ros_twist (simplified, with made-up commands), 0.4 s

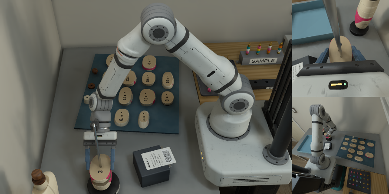R 540 161 129, 3 73 -68, 100 -4 0, 73. Base. Camera 404 871 1153, -2 -72 -70, -100 4 0

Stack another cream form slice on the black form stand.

twist: {linear: {x: -0.001, y: 0.001, z: -0.041}, angular: {x: -0.01, y: 0.01, z: 0.00}}
gripper: {position: 0.060}
cmd_vel: {linear: {x: 0.000, y: 0.000}, angular: {z: 0.000}}
